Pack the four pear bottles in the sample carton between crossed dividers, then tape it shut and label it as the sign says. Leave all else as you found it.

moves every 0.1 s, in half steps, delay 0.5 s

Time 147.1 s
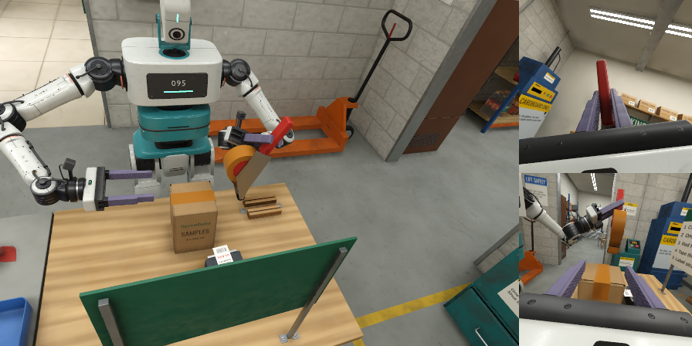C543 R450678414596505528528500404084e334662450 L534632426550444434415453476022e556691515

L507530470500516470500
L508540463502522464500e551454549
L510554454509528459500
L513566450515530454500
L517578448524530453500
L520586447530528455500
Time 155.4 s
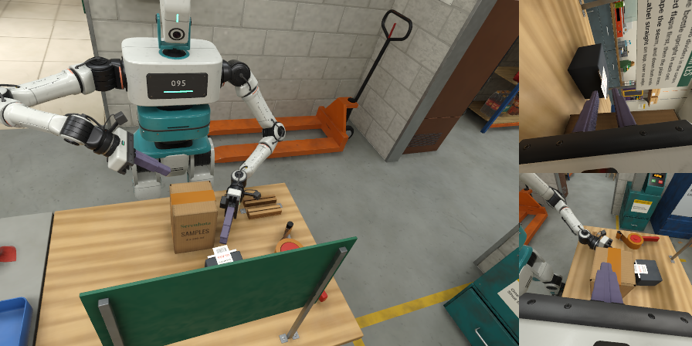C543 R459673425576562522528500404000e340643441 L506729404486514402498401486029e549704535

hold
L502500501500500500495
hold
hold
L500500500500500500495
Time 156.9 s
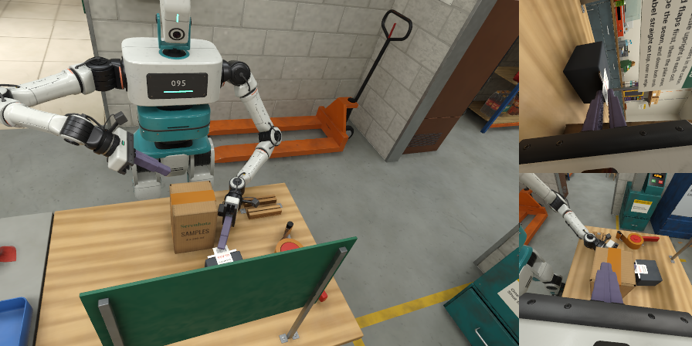C543 R459673425576562522528500404000e340643441 L506730398486514402498401486010e547705530

hold
hold
L498496503
L496486509
L495478514
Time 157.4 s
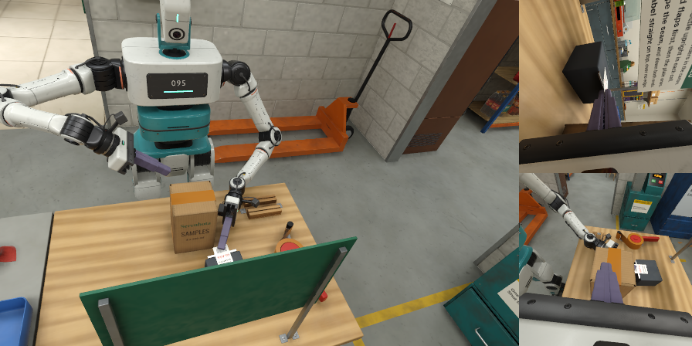C543 R459673425576562522528500404000e340643441 L506729398486514402499401486000e546705530

L496474512
L497470510
L498464509
L498452506497506500500
L499444502497514500500
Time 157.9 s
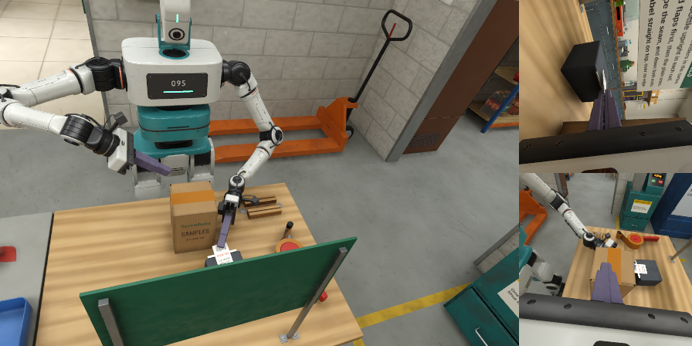C543 R459673425576562522528500404000e340643441 L505727399486514402498401486000e549703531

L502430491493526500500
L505420484489538501500
L501418486489546501500
L489420494492550501500
L478430506494552501500
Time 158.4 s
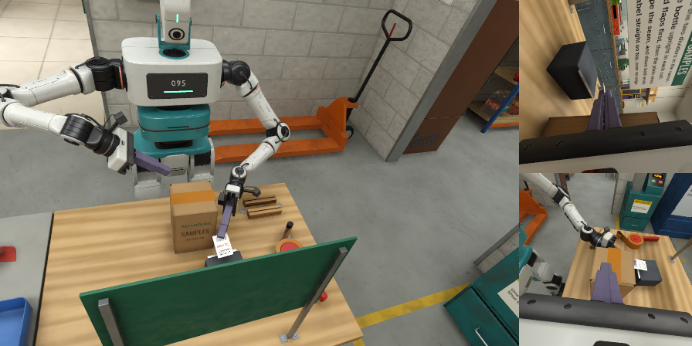C543 R459673425576562522528500404000e340643441 L504715401481513403497401487000e557696530

L470440520497552500500
L460456535500556497500
L455468546502558497500
L453480555505558496500
L454488560508558493500
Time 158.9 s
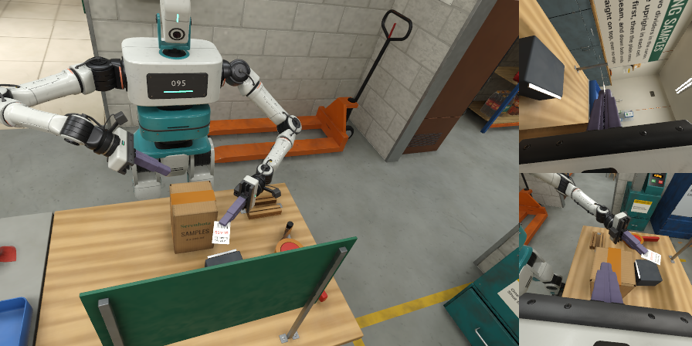C543 R459673425576562522528500404000e340643441 L502694399442505419495400497000e565685525

L457494566509556492500
L462498566510556493500
L467500566512556491500
L475502562514554488500
L483502552514546488500
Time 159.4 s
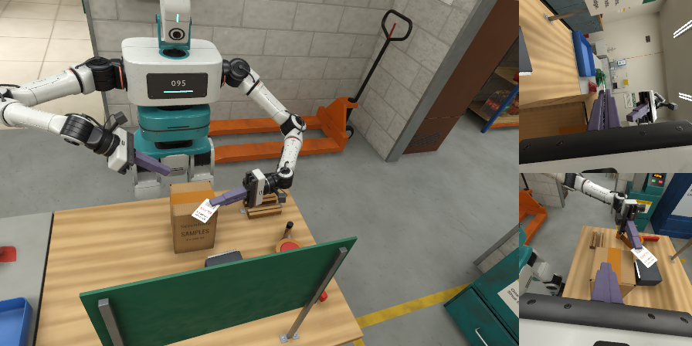C543 R459673425576562522528500404000e340643441 L491686412409510460491400498000e565677513

L488502541511538489500
L494504528509528492500
L497502518506518495500
L498500509504510495500
hold
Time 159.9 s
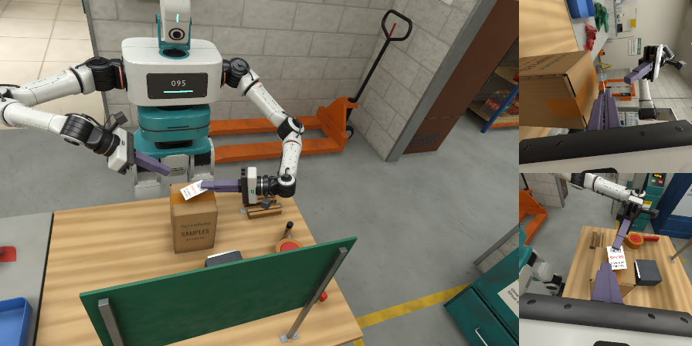C543 R459673425576562522528500404000e340643441 L483685429402520509480402493000e558670497

hold
hold
R518514503502500494500 L507508498500502500500
R535528507503502490500 L515516494
R544536508504502488500 L514518491500502500500
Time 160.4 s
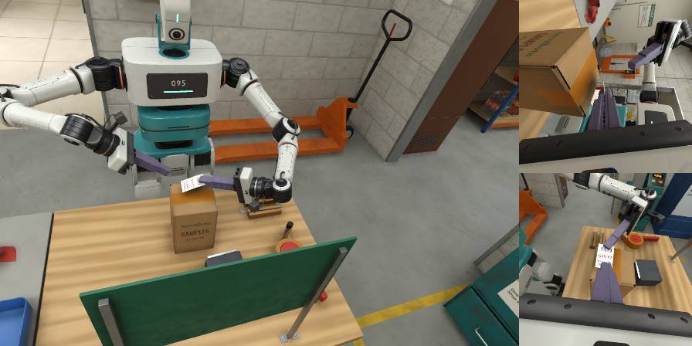C543 R459673425576562522528500404000e340643441 L482686433406524525473404492000e554667490

R545538507504502485500 L512516494
R544540506504502485500 L507514498500502500500
R540538508503502487500 L503514500
R528536503502502491500
R516536502501502496500 L500502500
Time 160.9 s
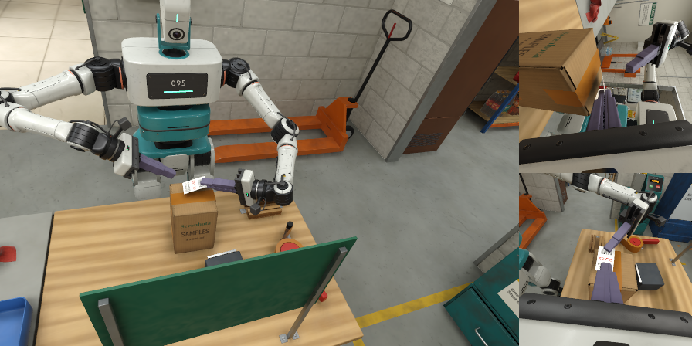C543 R465678427579556523527501404000e342647439 L485688432407524527473404492000e552668489

R506532502
R502526501
R500522500
R500520500 L500500500499500502513
L500496500
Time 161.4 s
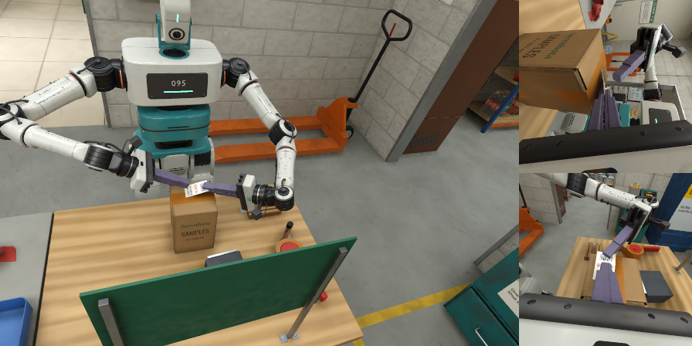C543 R474689428585548523526500403000e346655438 L486691432407524528473404492000e550668488

R499510502 L500492500
L503492500
L503494500
hold
L503498500
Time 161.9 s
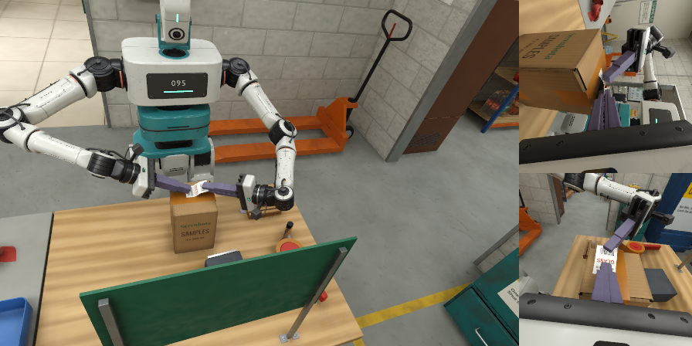C543 R474693428586547522525500403000e346657438 L485691431407524527473404493000e550668488

L516496502
R500510500 L528494506
R510510503e512494491 L534494508
R520510507e517494488 L535492507501500498504
R524510508e520498487 L541488509
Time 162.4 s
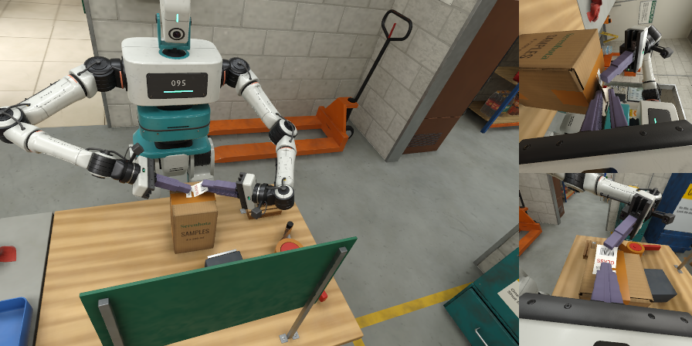C543 R475693428586547522525500403000e346657438 L486690432407524527474404493013e551668488

R526510509e523500487 L548484509500500500513
R527510508e524496485 L554478508
R527510508 L560472508500500500520
R526512509 L564470509
R524512508 L560472508502502501506e506462492
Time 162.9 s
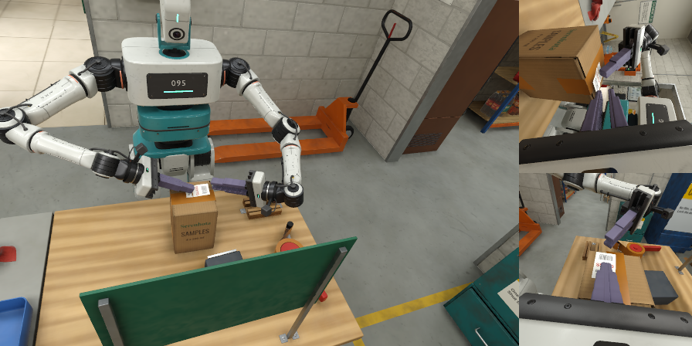C543 R478693429586547522525500403000e349657436 L495687434407524527473404493013e554666490

R518510506 L541482506e504458491
R510510503 L523490503e505462494
R509510502 L513494503500502500500e501464496
R508510503 L510494503500502500500e499452489
R508510503 L514494501500500500500e496444489
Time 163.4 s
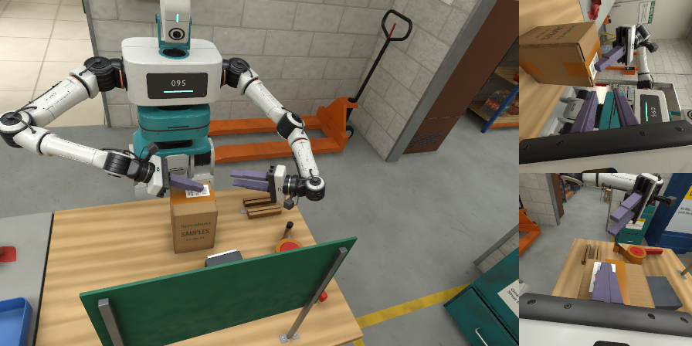C543 R486693431586547522525500403000e355656433 L511680436407524527474404493040e557659491

R503496502 L514496498e493462492
R497474500500500503510 L508500499
R488454496500500500507
R476448492500500500514
R460452490
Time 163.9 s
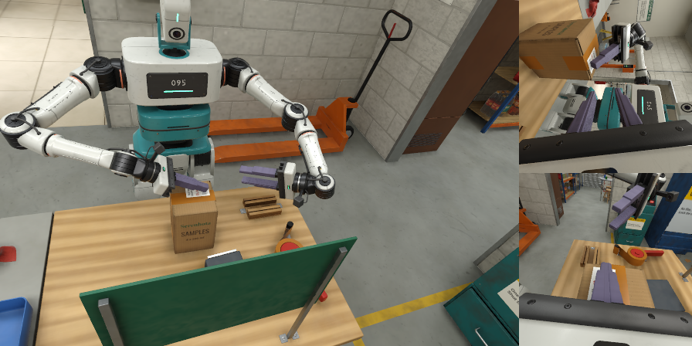C543 R489693432586547522525500403000e358656432 L516678437407523528474404493040e557647488

R445460486500500500514
R435466483 L500500500
R431468482500498500525
R431468482
R433470482502500501505
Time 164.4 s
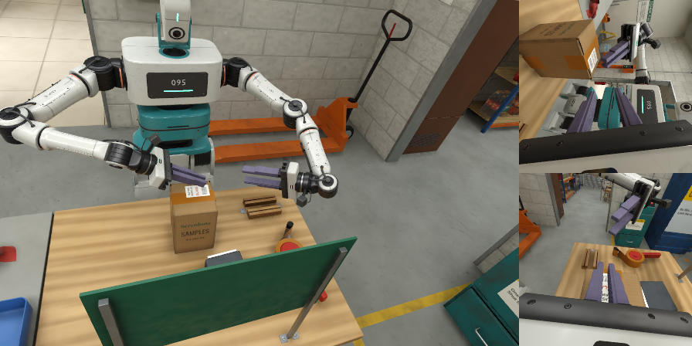C543 R483683430585547522525500403004e353651433 L517677437407523528474404493040e557645488

R444474485
R457478487
R475488493
R491496498
hold
